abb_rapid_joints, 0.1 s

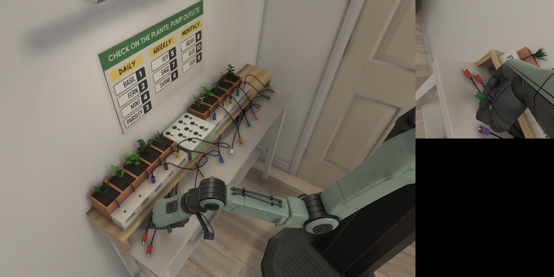R joints 32 21 97 -8 -76 -9, 608 -360 50, -5 -22 -97, 88 -48 6, 0, tips 23 42 128, 25 67 130, 8 53 81, -14 50 72. Torso joints 580. Base. Camera 733 48 884, -39 -57 -72, -83 56 0
MoveAbsJ [32.3,20.8,96.6,-7.7,-75.9,-8.7], vmax, fine, tool0;
g_MoveTo 0.0;
Set_thumb [22.7,41.6,127.9];
Set_index [25.4,66.9,130.5];
Set_middle [8.3,53.1,81.1];
Set_ring [-13.7,50.2,72.5];
Set_torso [579.6];
Set_base [0.0,0.0,0.0];

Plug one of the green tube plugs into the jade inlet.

MoveAbsJ [28.9,20.4,100.2,-15.9,-75.1,-13.8], vmax, fine, tool0;
g_MoveTo 0.2;
Set_thumb [23.7,52.7,123.7];
Set_index [26.6,56.1,125.2];
Set_middle [8.3,53.1,80.9];
Set_ring [-13.7,49.6,71.0];
